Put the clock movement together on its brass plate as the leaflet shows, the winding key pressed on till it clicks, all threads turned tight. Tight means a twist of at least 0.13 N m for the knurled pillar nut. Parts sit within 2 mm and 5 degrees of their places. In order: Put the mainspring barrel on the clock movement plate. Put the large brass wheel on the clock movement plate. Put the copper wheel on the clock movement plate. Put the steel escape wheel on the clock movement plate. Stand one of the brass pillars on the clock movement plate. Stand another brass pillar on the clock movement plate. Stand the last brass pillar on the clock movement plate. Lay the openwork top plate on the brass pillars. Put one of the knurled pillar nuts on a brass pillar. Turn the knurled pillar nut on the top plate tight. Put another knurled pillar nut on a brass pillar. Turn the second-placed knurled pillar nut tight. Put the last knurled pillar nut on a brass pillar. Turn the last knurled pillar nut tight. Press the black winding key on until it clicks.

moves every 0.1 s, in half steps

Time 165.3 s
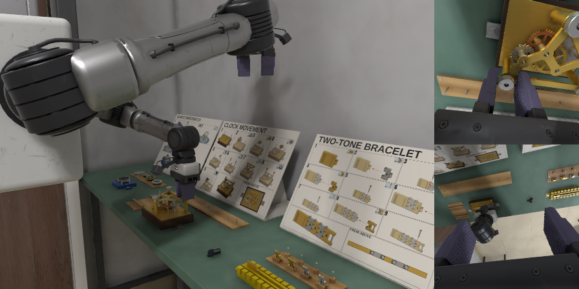C510 R527496505500600500554500416094e514473427 L474587508500600500437500578026e411524558

L500500500500388500500
L500500500500388500500
L500500500500388500500
L500500500500390500500
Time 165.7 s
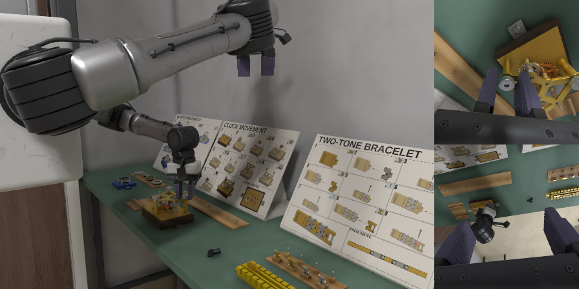C510 R527496505500600500554500416094e514473427 L474587508500600500400500506026e410527558

L500500500500388500500
L500502500500388500500
L500500500500390500500e496516495
L500500500500390500500
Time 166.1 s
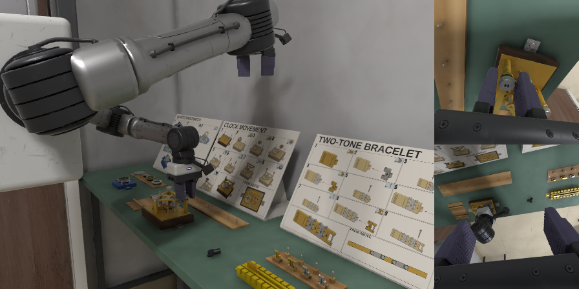C510 R527496504500600500554500416094e514473427 L474587508501600500427500432026e409532557

L500500500500388500500
L500500500500388500500
L500500500500388500474
L500500500500388500500e495520494
